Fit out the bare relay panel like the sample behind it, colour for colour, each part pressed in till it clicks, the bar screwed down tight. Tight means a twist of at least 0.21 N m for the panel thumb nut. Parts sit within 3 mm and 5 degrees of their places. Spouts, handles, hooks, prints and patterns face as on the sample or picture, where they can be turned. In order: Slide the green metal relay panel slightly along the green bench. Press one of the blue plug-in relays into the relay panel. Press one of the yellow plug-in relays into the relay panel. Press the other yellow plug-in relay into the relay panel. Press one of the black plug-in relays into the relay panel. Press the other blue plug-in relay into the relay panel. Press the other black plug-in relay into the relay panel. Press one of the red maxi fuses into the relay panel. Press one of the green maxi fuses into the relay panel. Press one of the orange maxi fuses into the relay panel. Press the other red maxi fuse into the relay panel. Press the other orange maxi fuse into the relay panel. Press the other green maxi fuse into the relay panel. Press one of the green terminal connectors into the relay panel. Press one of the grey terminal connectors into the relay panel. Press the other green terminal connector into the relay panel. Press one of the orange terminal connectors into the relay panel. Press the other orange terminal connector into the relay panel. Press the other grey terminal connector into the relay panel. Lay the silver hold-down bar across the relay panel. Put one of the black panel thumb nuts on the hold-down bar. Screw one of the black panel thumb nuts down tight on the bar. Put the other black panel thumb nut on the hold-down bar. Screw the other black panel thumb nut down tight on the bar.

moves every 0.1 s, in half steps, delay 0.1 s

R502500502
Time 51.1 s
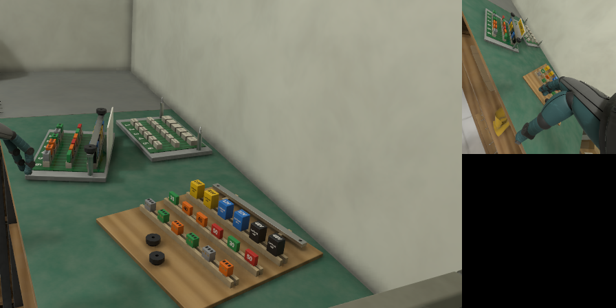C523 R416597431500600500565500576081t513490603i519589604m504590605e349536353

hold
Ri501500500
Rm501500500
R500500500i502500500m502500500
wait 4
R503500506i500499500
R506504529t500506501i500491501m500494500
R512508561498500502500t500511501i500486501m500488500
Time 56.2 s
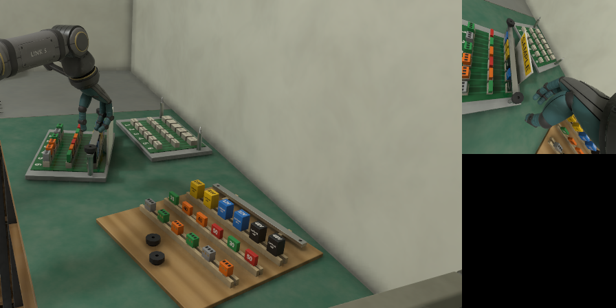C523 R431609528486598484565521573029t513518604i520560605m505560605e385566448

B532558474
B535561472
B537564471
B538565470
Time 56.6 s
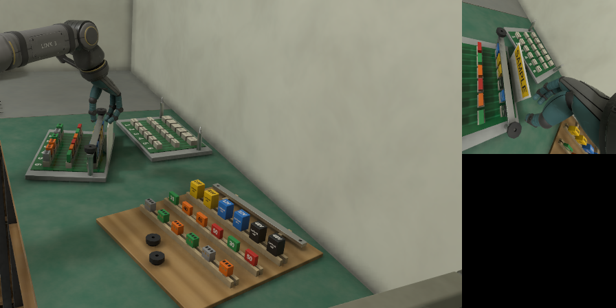C523 R433609546485598485570521568029t513518604i520560605m505560605e382566471

B538567469
B538567469
B538566469
B537565470
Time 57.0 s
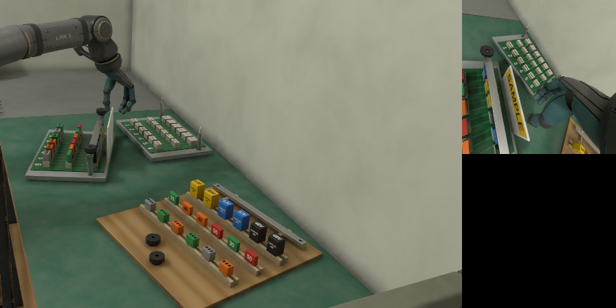C523 R438609567484598487576521562029t513518604i520560605m505560605e380566496

B536563471
B534560472
B532556474
B529552476
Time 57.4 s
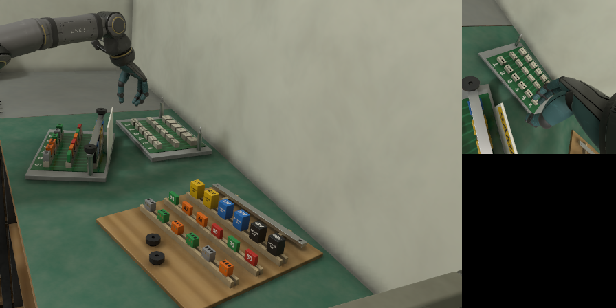C523 R443609585483598488580521556029t513518604i520560605m505560605e380566518

B526547478
B523541481
B520535484
B516529487
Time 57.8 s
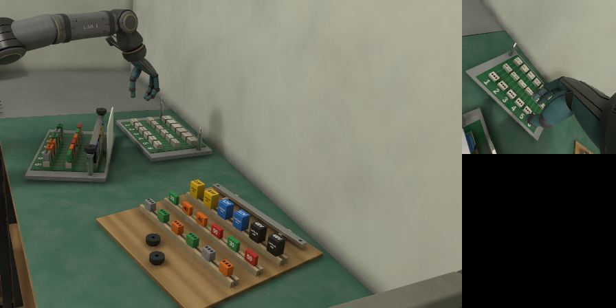C523 R448609598482598489583521551029t513518604i520560605m505560605e381566534

B512522490
B508515493
R499498496 B504507496
hold
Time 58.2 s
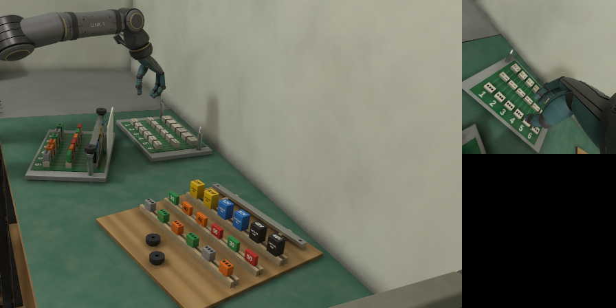C523 R451609604482598490585521549029t513518604i520560605m505560605e381566540

hold
hold
hold
hold
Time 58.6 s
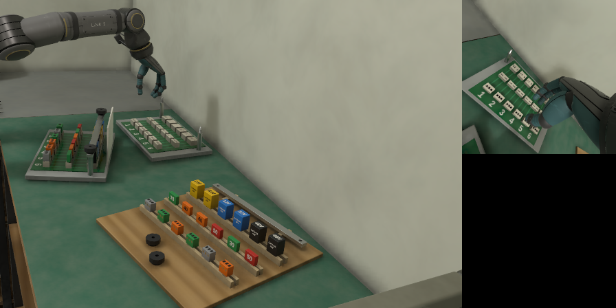C523 R451609603482598490585521549029t513518604i520560605m505560605e381566540

hold
R495526507
R493556516
R490592522
R490610524500498500500
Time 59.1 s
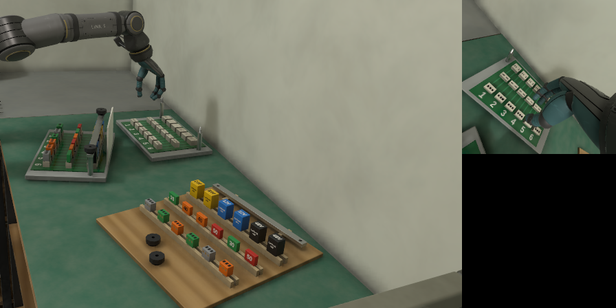C523 R450615605482598490585521549029t513518604i520560605m505560605e382568540

R491614518
R494604511
R497582505
R498558500
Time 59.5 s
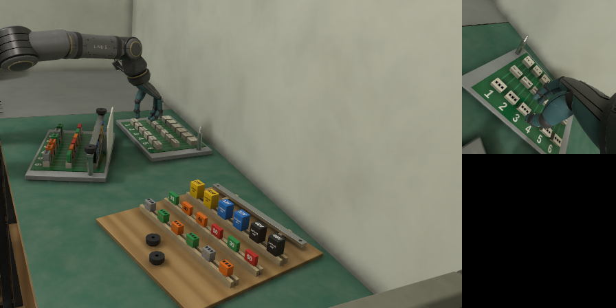C523 R449633608482598489584521549029t513518604i520560605m505560605e384574540

R498534500
hold
hold
Rt500503500i500497500m500497500
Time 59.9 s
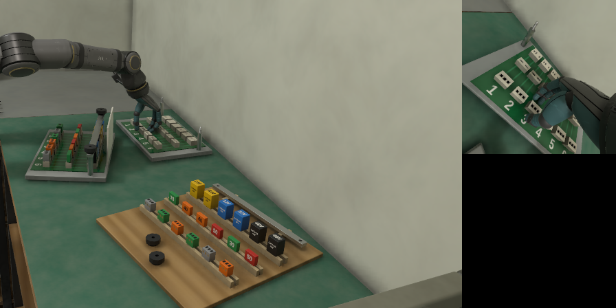C523 R449639608482598490585521549029t513518604i520559605m505560605e385576540

Rt500505500i500495500m500495500
Rt500505500m500495500
Rt500504500i500495500m500495500
Rt500504500i500495500m500495500
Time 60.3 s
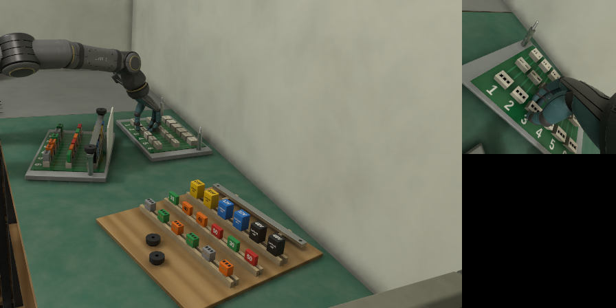C523 R449639608482598489585521549019t513523604i520554605m505555605e385576540

Rt500504500i500495500m500495500
Rt500502500i500495500m500495500
Rt500501500i500499500m500499500
Rt501510497i499496498m500496497
Rt502519493i498492496m500492495
Rt503525490i498488495m499489494
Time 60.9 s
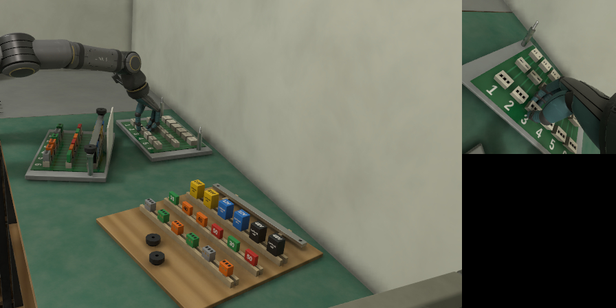C523 R449639608482598489584521549013t513526604i520551605m505551605e385576540

R495498493t502523491
R488498488
R478498480
R468498472i497486495m500488495
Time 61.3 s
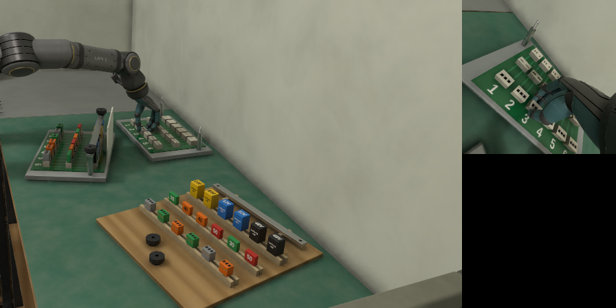C523 R448639608482598490585520549011t513529604i521552605m505553605e385574538

R463500468t502518493m500485494
R466502470t502517492i497483495m499484494
R478502482
R493502493e505512495
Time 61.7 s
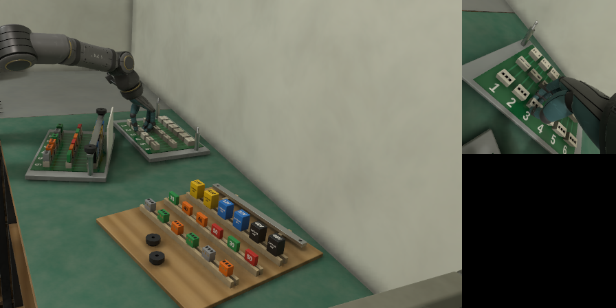C523 R444639605483598491585519550012t513533603i521557606m506557606e384569533

hold
hold
R497502496t503519491i498486495m500486494
hold
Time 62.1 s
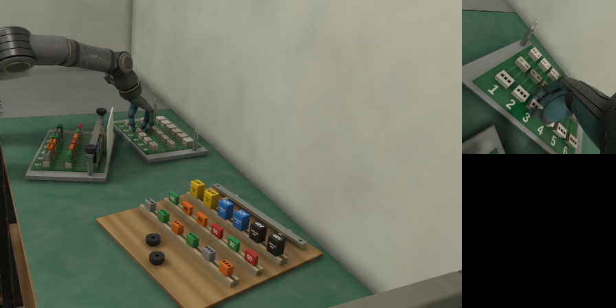C523 R444639604483598490585520550011t513530603i520554606m505554606e385571533

hold
R500498498500500500500
Rt503522491m499488496
hold
hold
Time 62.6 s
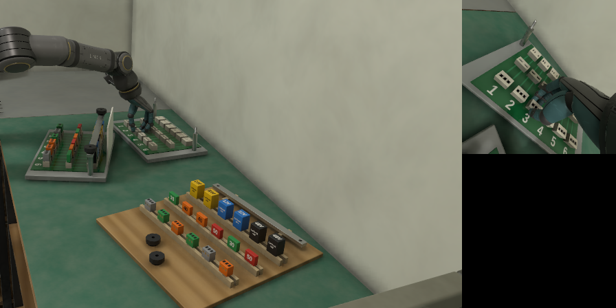C523 R444639604483598490585520550012t513529604i521553606m505553606e385571533

Rt503520492i498490497m500490496
Rt501508497i499496499m500496498
Rt500499500i500501500m500501500
Rt500499500i500501500
Rt500499500i500502500m500502500
Rt500498500i500502500m500502500
Rt500496500i500504500m500504500
Rt500492500i500506499m500505499
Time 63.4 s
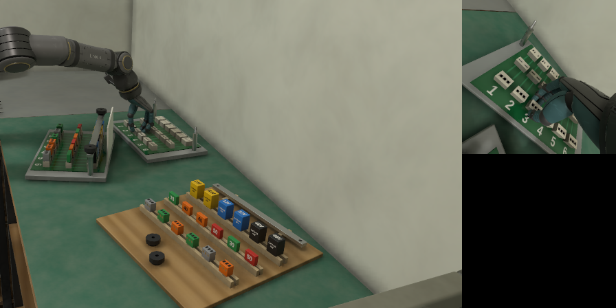C523 R444639604483598490585520549018t513526604i521555606m505556606e385571533

Rt500494500
R500500500i499503500
hold
R500498500
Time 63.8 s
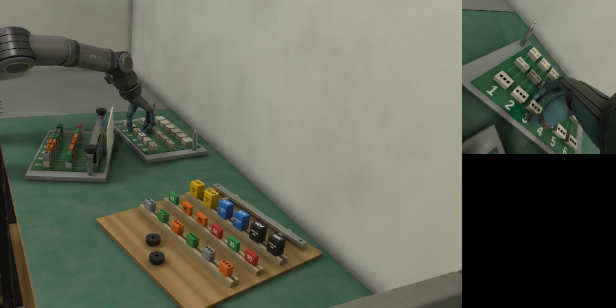C523 R444639604483598490585520549029t512519604i520560605m505560605e385571533

R500496498t500497500i500502500m500502500
R503474493t500496501i500504500m500503500
R508444486
R525426461505498495500i500502500
R546428430508494488500
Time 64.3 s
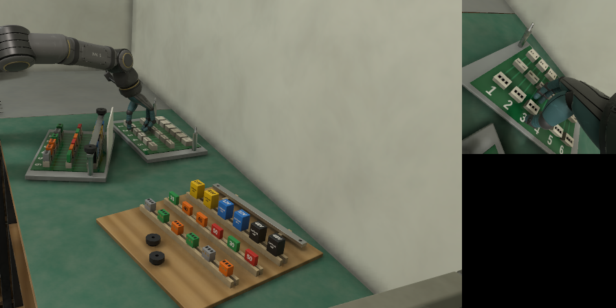C523 R445634603483598490585520549035t512516605i520564605m505563605e384568531

R565444402513492481500
R575458390516490479500
R578468385518490476500
R579474383517490474500
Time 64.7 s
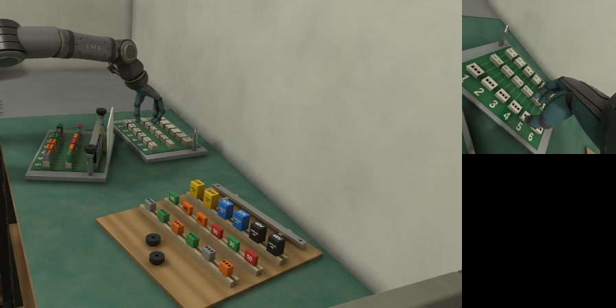C523 R456624588493600497584507555036t512515605i520564605m505563605e384565516

R577476381517490474500
R577476383517488474500
R579480383518488476500
R580486385516490477500e498552445
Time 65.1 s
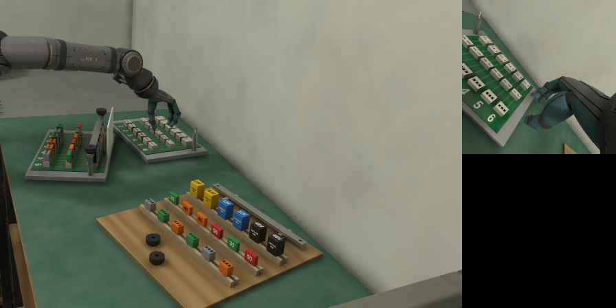C523 R470620568508599508579489560036t512515605i520564605m505563605e382570501

R570504397515492481500e499548464
R555522416509494484500e502538481
R535526448506496491500e502530491
R517518474e502514498
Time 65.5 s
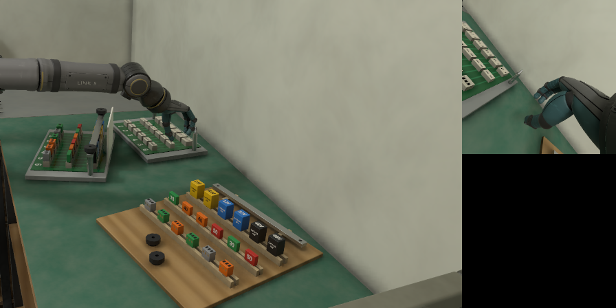C523 R481621552518597516575476562036t512515605i520564605m505563605e383578497

Re500504500
hold
hold
hold
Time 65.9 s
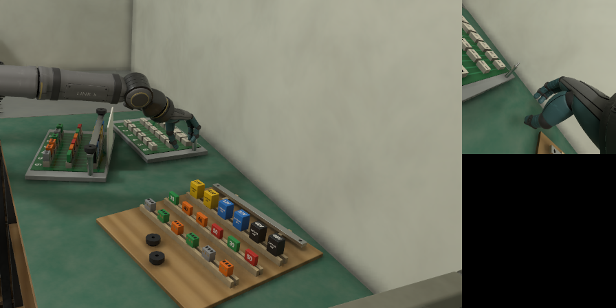C523 R483623550519597517574474562036t512515605i520564605m505563605e383578497

hold
B500498500
B500490500
B500477500
R503500495 B500463500
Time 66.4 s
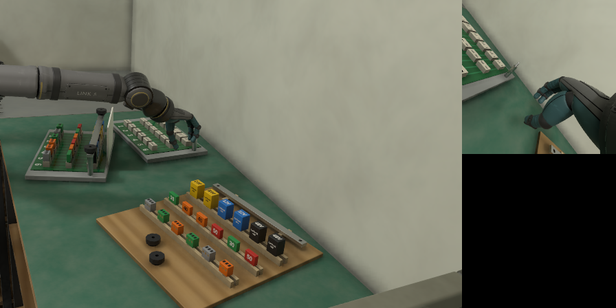C523 R484622548519597517574474562036t512515605i520564605m505563605e385578493

B501451500
B501442500
B501436500
B501433500
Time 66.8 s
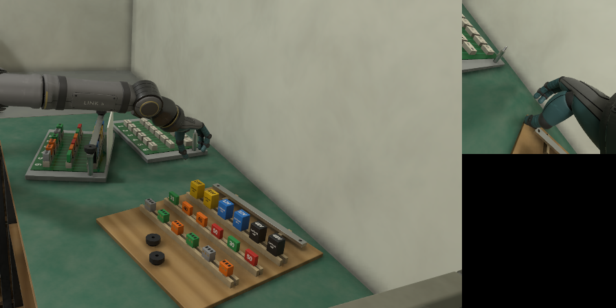C523 R493623530519597517574475562036t512515605i520564605m505563605e395579474

B501433500
B501436500
B501443500
B501453501
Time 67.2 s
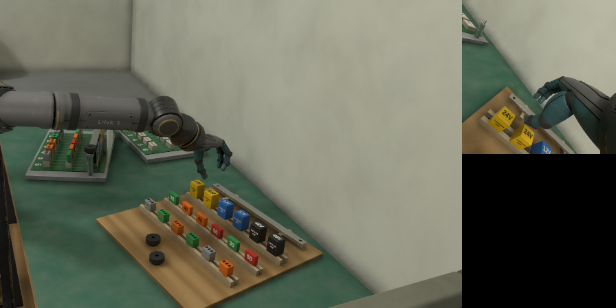C523 R506623506519597517574474562036t512515605i520564605m505563605e407579451

B500465501
B500478500
hold
hold
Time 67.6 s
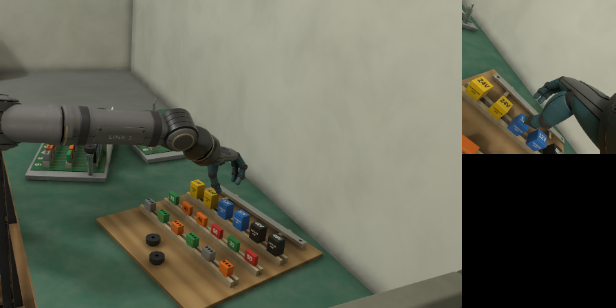C523 R512623495519597517574474562036t512515605i520564605m505563605e412578442

hold
hold
hold
R503518493
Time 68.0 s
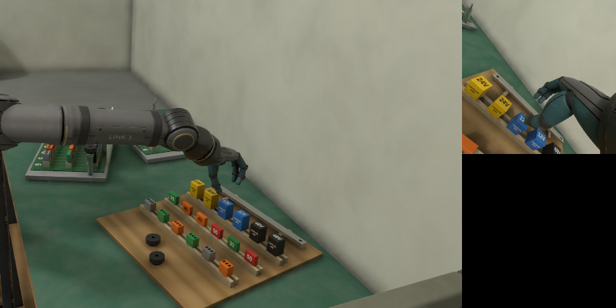C523 R512623495519597517574474562036t512515605i520564605m505563605e412579442

R504536487e502510500
R505554485e502514502
R502558489e503510504
R502552498
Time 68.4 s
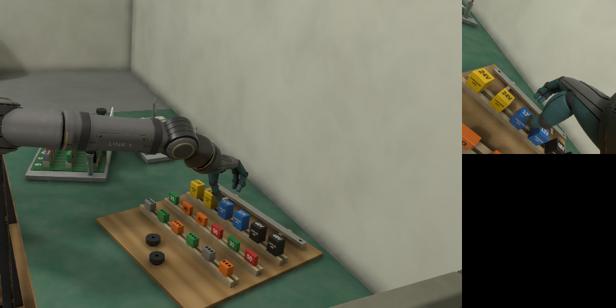C523 R512629493519597517574474562036t512515605i520564605m505563605e412581442

R500540500
R500524500
hold
hold
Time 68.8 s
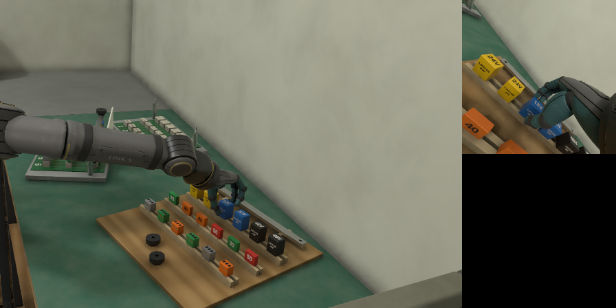C523 R512635493519597517574474562036t512515605i520564605m505563605e413583443

Rt500504500i500497500m500497500
Rt500507500i500495500m500495500
Ri500495500
Rt500506500i500494500m500495500
